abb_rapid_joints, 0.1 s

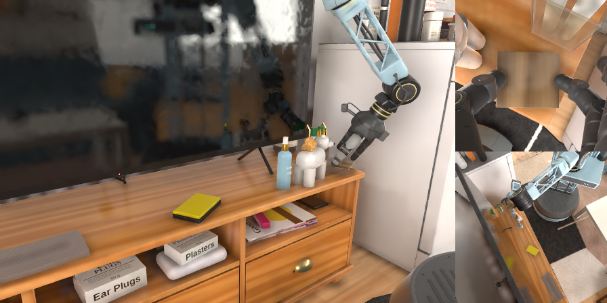R joints 28 86 -38 117 139 68 -56, 377 -469 50, 50 -17 -85, -36 -93 -2, 67, tips 0 -47 177, 30 94 176, 0 43 178, -30 95 177. Torso joints 425. Camera 544 638 391, 18 -94 -29, -98 -19 0
MoveAbsJ [27.6,85.7,-37.8,117.2,139.2,68.1,-56.2], vmax, fine, tool0;
g_MoveTo 66.8;
Set_thumb [0.0,-47.2,176.5];
Set_index [30.3,94.1,176.0];
Set_middle [0.0,42.9,178.4];
Set_ring [-30.3,94.6,176.6];
Set_torso [424.7];

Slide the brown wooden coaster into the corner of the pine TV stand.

MoveAbsJ [27.1,86.5,-36.9,116.4,140.6,67.3,-56.4], vmax, fine, tool0;
g_MoveTo 51.7;
Set_thumb [0.0,-31.8,174.0];
Set_middle [0.0,20.8,173.9];
Set_ring [-30.3,94.3,176.7];
